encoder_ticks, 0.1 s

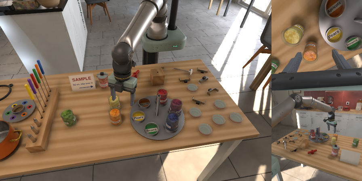R joints 16 57 -23 57 21 62 -7, 675 -318 128, 11 -7 -99, 50 87 0, 79. Torso joints 513. Base. Camera 1168 -327 667, -71 10 -70, 15 99 -2
2226,2694,1783,2700,2291,2751,1970,79,513,0,0,2048

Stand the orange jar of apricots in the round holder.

2267,2758,1790,2589,2297,2775,1970,79,513,0,0,2048
